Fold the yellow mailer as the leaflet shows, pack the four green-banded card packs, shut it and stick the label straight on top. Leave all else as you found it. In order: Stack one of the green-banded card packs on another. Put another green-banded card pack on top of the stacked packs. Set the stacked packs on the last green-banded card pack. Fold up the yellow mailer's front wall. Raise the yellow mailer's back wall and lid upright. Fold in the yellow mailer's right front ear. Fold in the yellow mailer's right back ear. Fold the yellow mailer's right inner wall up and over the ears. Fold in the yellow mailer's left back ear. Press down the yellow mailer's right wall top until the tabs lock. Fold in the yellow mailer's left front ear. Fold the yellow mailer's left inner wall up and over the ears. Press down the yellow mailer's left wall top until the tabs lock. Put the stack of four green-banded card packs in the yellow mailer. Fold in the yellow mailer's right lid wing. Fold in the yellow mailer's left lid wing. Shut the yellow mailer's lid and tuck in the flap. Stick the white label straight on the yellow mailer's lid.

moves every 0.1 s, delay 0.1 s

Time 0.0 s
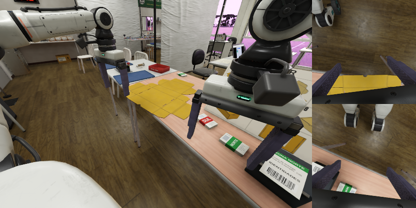C534 R541563292500600500419500559128e594507241 L456561367500600500419500559128e406504311 E536534

hold
E490503
E465509
E432518
E403526
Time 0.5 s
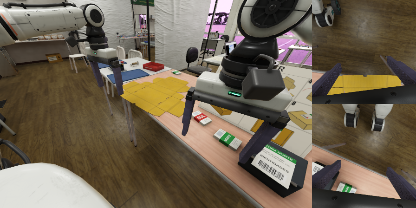C536 R535562295500600500415500552128e593507248 L445560363500600500415500552128e400503303 E532536

E390530
E397528
E423521
hold
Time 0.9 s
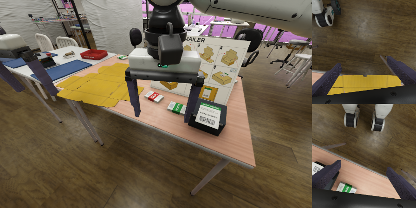C542 R502559304500600500401500510128e575504286 L392557326500600500400500510128e377500253 E506542

hold
hold
hold
hold
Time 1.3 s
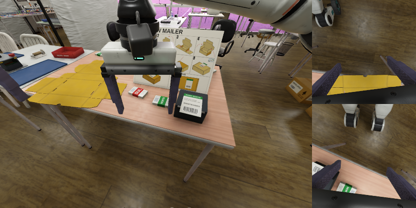C544 R495559304500600500400500500128e568503294 L382557314500600500400500499128e375500240 E500544

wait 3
R500500502500499501500
R500499505501498502500
R500498509502497503500
R501497513503495504500
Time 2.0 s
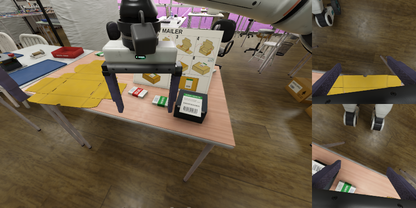C544 R495558305498600501400498498128e569504294 L382557314500600500400500499128e375500240 E500544

R502495518504494505500e509509503
R503494523505493506500e511512504
R504494527507492506500e514513503
R507493531509491506500e516514502
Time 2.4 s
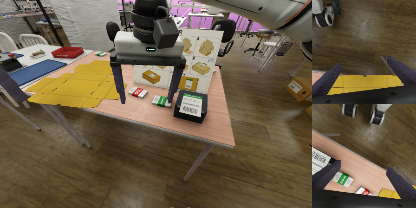C544 R496556314490599507401490487128e573507295 L382557314500600500400500499128e375500240 E500544

R510492535510491507500e519515501
R515490540511491507500e522516500
R521490544514490505500e524518499
R527490547516491503500e524520498
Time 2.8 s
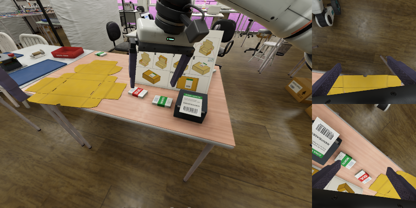C544 R501552330478595520406484471128e582514296 L382557314500600500400500499128e375500240 E500544

R534489550517492502500e526521496
R543489553518493500500e527522494
R554489554520494496500e529523491
R565490553521495493500e529524489
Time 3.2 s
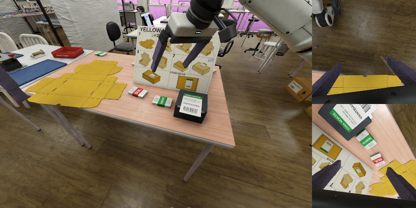C544 R518548353473587541410492456128e593523294 L382557314500600500400500499128e375500240 E500544

R576490550521496489500e530524486
R589491547521498485500e532524482
R602490542521501480500e532524478 Le500500500
R616489535520504475500e532523474
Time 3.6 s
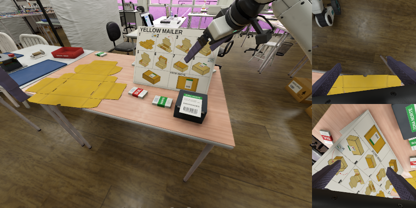C544 R554544375485574565414523454128e606534288 L382557314500600500400500499128e375500240 E500544

R630486527520507471500e532524470
R639479518520510467500e531523466
R632470510522512467500e528522464
R606462505525511471500e523519466
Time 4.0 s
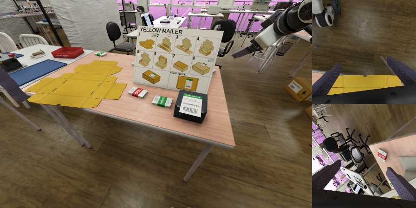C544 R611536385522550584432569477128e620544275 L382557314500600500400500499128e375500240 E500544

R570459503526507477500e517515471
R537459503525501482500e512512476
R514463503524495485500
R499468502521491487500
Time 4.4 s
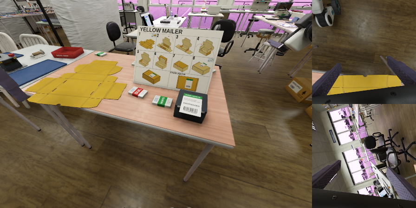C544 R639518387537506593458590511128e629550262 L382557314500600500400500499128e375500240 E500544

R491473499518489485500
R488478495514488482500
R488484492510488478500
R489489490507490474500
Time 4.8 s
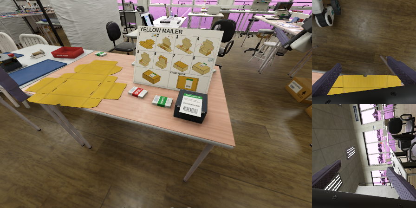C544 R635507386518475595478593528128e632553254 L382557314500600500400500499128e375500240 E500544

R492494488504492470500
R496499486501493466500
R501504484500495464500
R505509484499497462500
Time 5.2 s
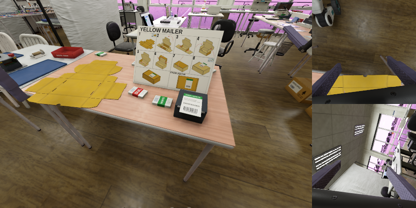C544 R633505380493468595520592532128e636550245 L382557314500600500400500499128e375500240 E500544

R508514483497498462500
R512515481496499462500
R515517480496499463500
R518519480495498466500
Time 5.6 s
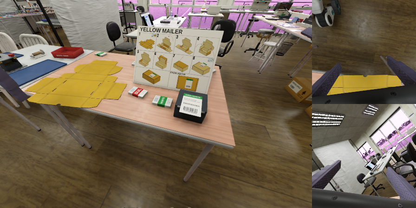C544 R637511372476482595568567530128e639543237 L382557314500600500400500499128e375500240 E500544

R519519479494498469500
R519518478494498471500
R518517478494498474500
R517516479495498478500
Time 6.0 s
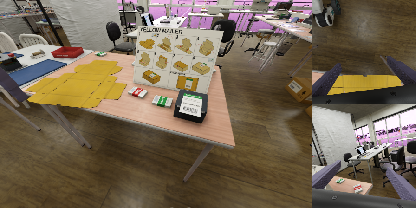C544 R645520363469503595591531528128e640537231 L382557314500600500400500499128e375500240 E500544

R515514481495498481500
R514511483495498484500
R511509485495498488500
R509507488496498491500
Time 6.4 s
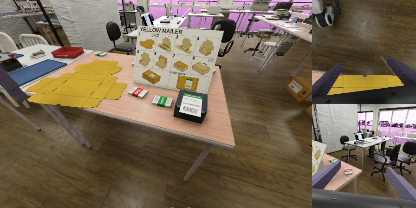C544 R652525354469518593595507530128e640532227 L382557314500600500400500499128e375500240 E500544

R506505492498499493500
R503503496499499496500
R501501498
hold
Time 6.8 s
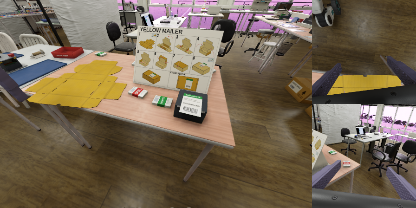C544 R655527351470524592595500531128e640531225 L382557314500600500400500499128e375500240 E500544

hold
hold
R500498500e499496499 L500498500
R500492500e500490499 L500492500e500492500
R500484500e500483500 L500484500e500484500
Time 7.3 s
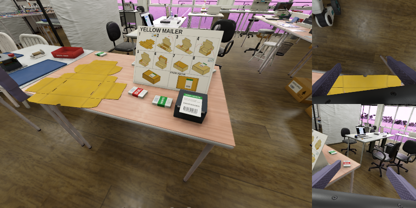C544 R654527351469524592595500532128e640530225 L382557314500600500400500499128e375500240 E500544

R500477500e500480501 L500478500e500479500
R500476500e500481502 L500475500e501477500
R500476501e500482502 L500476500e501478500
R500481501e500480500 L500481500e500480500
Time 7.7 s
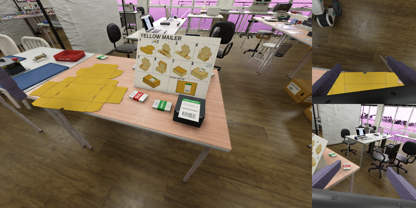C544 R654526351469524592595500532128e640530226 L382555314500600500400500499128e375499240 E500544

R500489500e500480497 L500489500e499485500
hold
hold
hold
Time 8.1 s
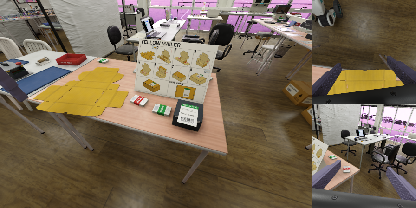C544 R655527351469524592595500532128e640530225 L382557314500600500400500499128e375500240 E500544

hold
hold
R485506492497497495482
R470513484495493491500
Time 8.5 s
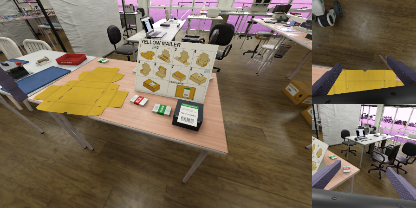C544 R654527351469525592595499532128e640530225 L382557314500600500400500499128e375500240 E500544

R462517478493491488500
R458520476492490487500
R456521475492489487500
R456521475492488487500
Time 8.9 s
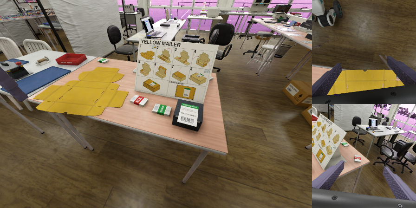C544 R636535341463540584588486545110e638519215 L382557314500600500400500499128e375500240 E500544

R456521475491488486500
R456520476491489486500
R455520476492489487500
R456521475492489487500
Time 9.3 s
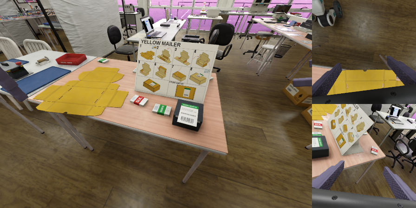C544 R617544330461558571575475561110e634510208 L382557314500600500400500499128e375500240 E500544

R456520475492489487500
R456520476491488487500
R456520476491488487500
R456520475492489487500
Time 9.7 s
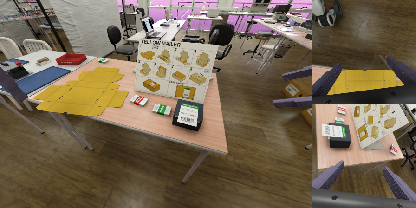C544 R597553319464574556558470576110e630501206 L382557314500600500400500499128e375500240 E500544

R456520475492489487500
R456520476492489487500
R456520476492489487500e479467521
R456520476492489487500e479469527
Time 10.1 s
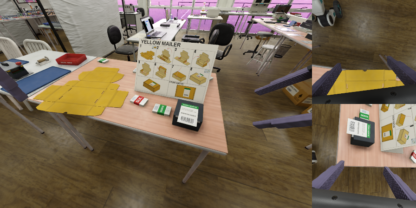C544 R578563308473587541538470588110e624490211 L382556314500600500400500499128e375500240 E500544

R455520476492489487500e485479535
R456520476492489488500e485484541
R457520476492489488500e479484547
R457519477492490488500e472485553
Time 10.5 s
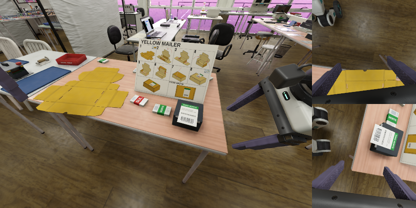C544 R558572297487596527516476596110e615478226 L382557314500600500400500499128e375500240 E500544

R459517479493491489500e471491554
R466515482494492491500e479504553
R480508490496495496500e493509535
Re502506512
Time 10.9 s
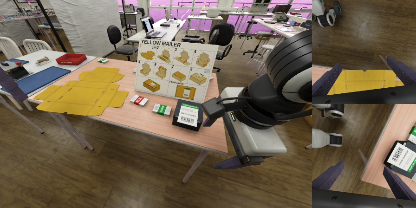C544 R543579288501599516500484599110e602474249 L382557314500600500400500499128e375500240 E500544

R499499501
hold
hold
L499500501
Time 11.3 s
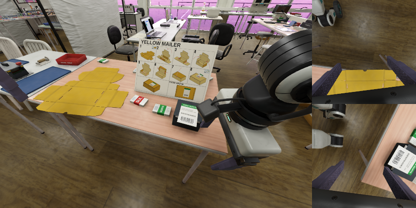C544 R542579288500599516500484599110e602475253 L382557314500600500400500499128e375500240 E500544

L496500502501499501500
L491501504503498503500
L486502506504497504500
L482502509506497505500
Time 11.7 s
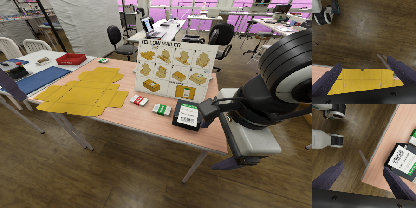C544 R542579288500599516500484599110e602475253 L379557315497600503400497497128e375500239 E500544

L477501510507496507500
L472501512508495509500e499500493
L468500513510495510500e498500492
L465498514511495511500e497502490
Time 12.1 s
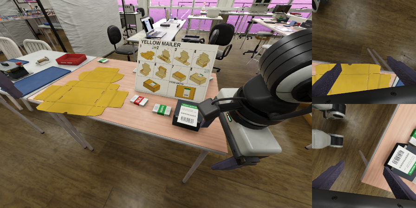C544 R542579288500599516500484599110e602475252 L368558320485598513401487490128e374501237 E500544

L461497516512495512500e496504490
L458494517513496513500e496505490
L457491517514496514500e496506489
L457488517515497515500e496507488
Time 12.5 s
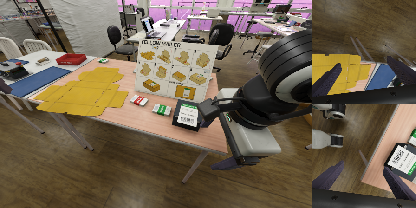C544 R542579288500599516500484599110e602475253 L351556327466589530406472479128e372503233 E500544

L458485519516499516500e495508488
L461482519516501517500e495509488
L465480520516503517500e495511488
L471477521516505517500e495512488
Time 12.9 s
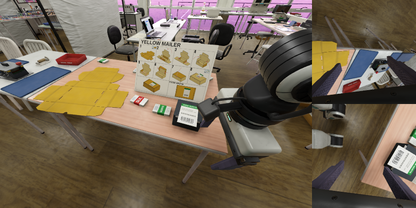C544 R542579288500599516500484599110e602475253 L333549335447569548415456470128e371506228 E500544

L479476522516508517500e495512488
L489477523516511517500e495513489
L499478524514514517500e495515490
L510480525513516517500e495516492
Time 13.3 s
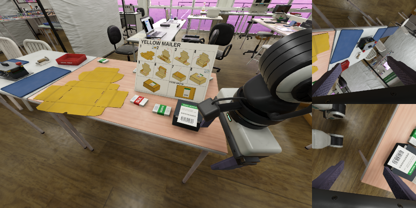C544 R542579289500599516500484599110e602475252 L325539345441541570424443469128e368511223 E500544

L522484526512519516500e496515493
L535490525509522516500
L547496523507524515500
L557503521506527514500
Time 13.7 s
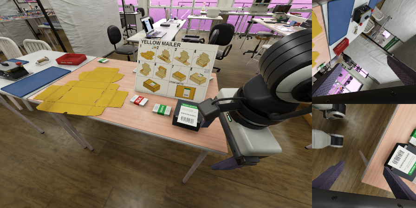C544 R542579288500599516500484599110e602475252 L337533356459516590432429482128e367518220 E500544

L564511517503528514500
L569518512500529514500
L569524506498529513500
L565530501496528512500
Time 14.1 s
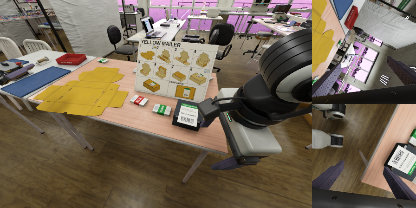C544 R542579288500599516500484599110e602475252 L366539362498509600446416506128e365526220 E500544

L557536498494526511500e498515509
Re501502500 L544542495491524511500e499520511
L528546494487520512500
L513548495484516513500
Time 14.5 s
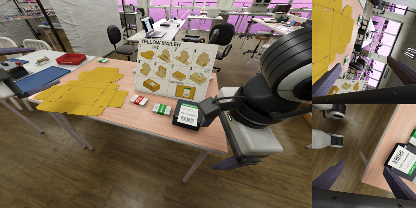C544 R542579288500599516500484599110e602475252 L389555361533522592468411533128e365532224 E500544

L497552495481511513500e501514520
Re499497501 L483550495479506513500e502507522
L472546493478502514500e502502522
Re500500499 L459547489474499517500e504499525
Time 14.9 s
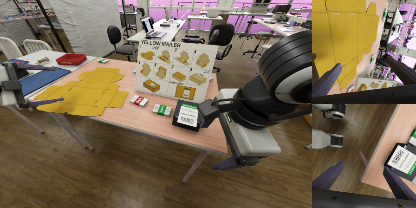C544 R542580288500599516500484599110e602475253 L387576359539551577489420559128e365538231 E500544

L449540486474494518500e503497525
L445530481475490518500e504496521
Re499500500 L440523475476487518500e505492520
L436516470477485519500e506491517
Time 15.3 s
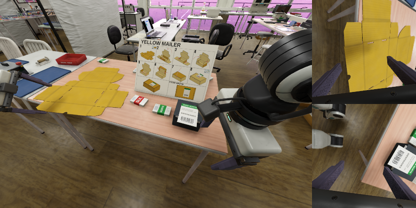C544 R542579288500599516500484599110e602475253 L364592352514584552499448585128e367537242 E500544

Re500501500 L435509465478484519500e505490515
L436504459479482520500e504491514
L438499455480482520500e504493511
L442495453482483520500e503493508
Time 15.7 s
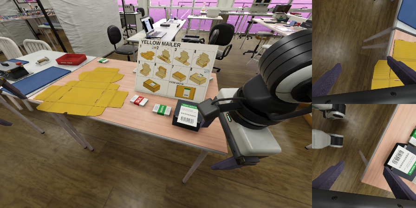C544 R542579289500599516500484599110e602475252 L335596335478595520486477596128e369533248 E500544

L448492453483484520500e503492505
L455489455485485518500
L462487460487487517500
L468486464488489515500
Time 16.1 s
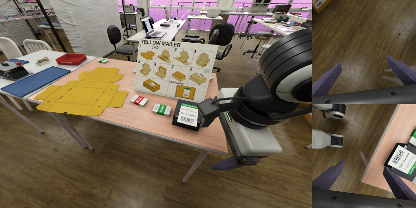C544 R542579288500599516500484599110e602475252 L313591315451587489467493594128e370530251 E500544

L473486469490491513500
L479487474492493512500e501495501
L484488479493494510500e501496502
L488489484495495507500e501498502
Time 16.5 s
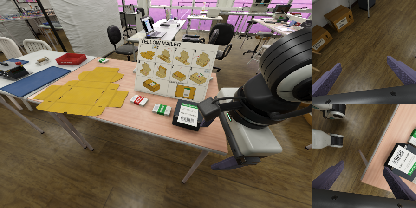C544 R542579288500599516500484599110e602475252 L302584302438573470456499590128e370529252 E500544

L491493488496497505500
L495496494498498503500
L499498498499499501500
hold
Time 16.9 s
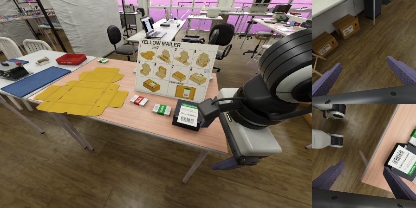C544 R542579288500599516500484599110e602475252 L299582298435567464451500587128e370529252 E500544

L500500500
hold
L500500500500500500460
L500491500500500500460
L500480500500500500460
L500482500
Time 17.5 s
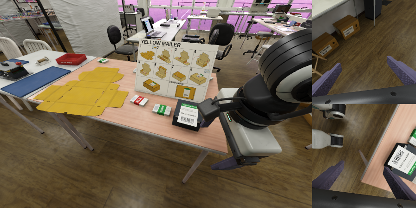C544 R542579288500599516500484599110e602475252 L299579298435567464451500587119e371528252 E500544

L500492500500500500473
hold
hold
hold
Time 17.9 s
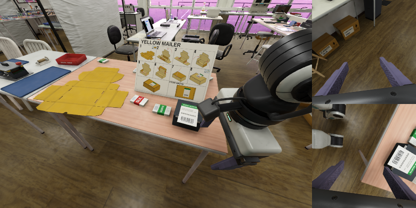C544 R542579288500599516500484599110e602475252 L299576298435567464452500587088e371527252 E500544

hold
hold
hold
B500500502
B500500508
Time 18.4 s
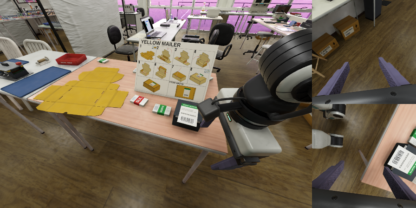C544 R542579288500599516500484599110e602475252 L299576298435567464452500587082e371527252 E500544

B500500517
R500500500 B500500528
L499501498 B500500538
R499500500 B500500548
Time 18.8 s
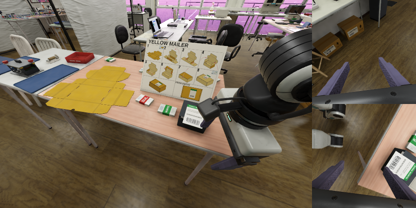C544 R542579288500599516500484599110e603475251 L299576298435567464452500588082e371527254 E500544

L499500499 B500500556
L499500499 B500500562
B500500568
L500500499 B500500573
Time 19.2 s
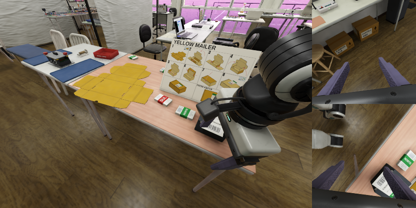C544 R542579289500599516500484599110e603475250 L299576297435567464452500588082e371527255 E500544

B500500576
B500500578
B500500578
B500500577
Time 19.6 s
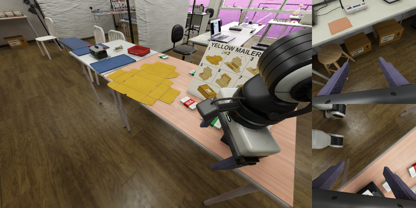C544 R542579289500599515500485599110e603475250 L299576297435567464452500588082e371527255 E500544

B500500575
B500500571
B500500566
B500500559
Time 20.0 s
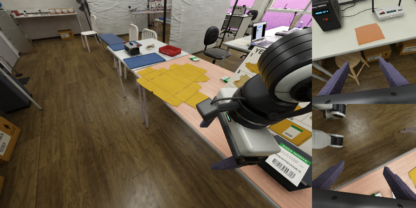C544 R542579289500599515500485599110e603475250 L299576297435567464452500588082e371527254 E500544

B500500551
L501500501 B500500543
B500500534
L501499501 B500500524
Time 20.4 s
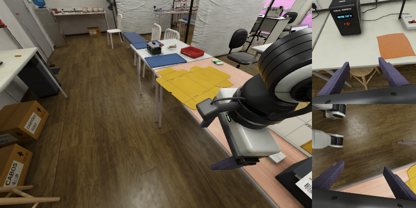C544 R542579289500599516500484599110e602475251 L299576297435567464452500588082e371527253 E500544

B500500514
R501500500 L501499502 B501500504
B508500500
B518500499
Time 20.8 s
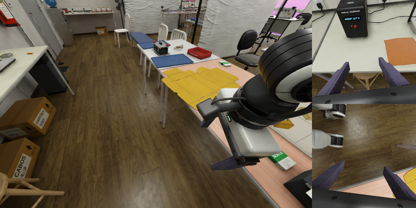C544 R542579289500599516500484599110e602475253 L299576298435567464452500588082e370527251 E500544

B528500500
B537500500
B546500501
L500501501 B553500501
